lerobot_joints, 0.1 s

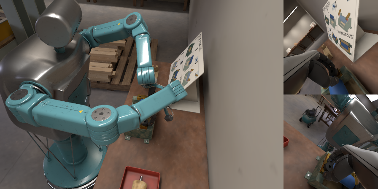R joints 111 14 -96 65 129 -107 -118, 506 -92 113, 1 0 -100, -99 12 -1, 30, tips 15 24 125, 23 70 126, 6 69 125. L joints 129 2 -115 87 108 -105 165, 505 82 113, -1 -1 -100, 0 -100 1, 30, tips 15 -24 125, 24 -69 126, 7 -69 126. Torso joints 167. Base. Camera 581 -613 767, -13 72 -68, 98 19 2
{"right_j1.pos": 111.4, "right_j2.pos": 14.2, "right_j3.pos": -96.0, "right_j4.pos": 65.2, "right_j5.pos": 129.2, "right_j6.pos": -107.4, "right_j7.pos": -117.7, "right_grip.pos": 32, "right_thumb_x.pos": 14.8, "right_thumb_y.pos": 24.0, "right_thumb_z.pos": 124.6, "right_index_x.pos": 23.4, "right_index_y.pos": 69.7, "right_index_z.pos": 125.6, "right_middle_x.pos": 6.4, "right_middle_y.pos": 69.3, "right_middle_z.pos": 125.4, "left_j1.pos": 129.2, "left_j2.pos": 2.5, "left_j3.pos": -115.0, "left_j4.pos": 87.2, "left_j5.pos": 107.6, "left_j6.pos": -105.0, "left_j7.pos": 164.8, "left_grip.pos": 31, "left_thumb_x.pos": 15.2, "left_thumb_y.pos": -24.1, "left_thumb_z.pos": 124.6, "left_index_x.pos": 24.1, "left_index_y.pos": -69.2, "left_index_z.pos": 125.9, "left_middle_x.pos": 6.8, "left_middle_y.pos": -69.3, "left_middle_z.pos": 125.7, "t1.pos": 167.2, "forward.pos": 0.0, "left.pos": 0.0, "turn_left.pos": 0.0}

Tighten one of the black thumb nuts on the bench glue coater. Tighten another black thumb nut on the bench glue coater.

{"right_j1.pos": 111.4, "right_j2.pos": 14.4, "right_j3.pos": -96.0, "right_j4.pos": 65.3, "right_j5.pos": 129.3, "right_j6.pos": -107.2, "right_j7.pos": -117.4, "right_grip.pos": 10, "right_thumb_x.pos": 14.7, "right_thumb_y.pos": 28.3, "right_thumb_z.pos": 124.6, "right_index_x.pos": 23.4, "right_index_y.pos": 63.7, "right_index_z.pos": 125.6, "right_middle_x.pos": 6.4, "right_middle_y.pos": 64.0, "right_middle_z.pos": 125.3, "left_j1.pos": 129.3, "left_j2.pos": 2.5, "left_j3.pos": -115.0, "left_j4.pos": 87.3, "left_j5.pos": 107.5, "left_j6.pos": -105.0, "left_j7.pos": 164.4, "left_grip.pos": 20, "left_thumb_x.pos": 15.1, "left_thumb_y.pos": -28.4, "left_thumb_z.pos": 124.6, "left_index_x.pos": 24.1, "left_index_y.pos": -62.2, "left_index_z.pos": 125.9, "left_middle_x.pos": 6.8, "left_middle_y.pos": -63.3, "left_middle_z.pos": 125.7, "t1.pos": 167.2, "forward.pos": 0.0, "left.pos": 0.0, "turn_left.pos": 0.0}
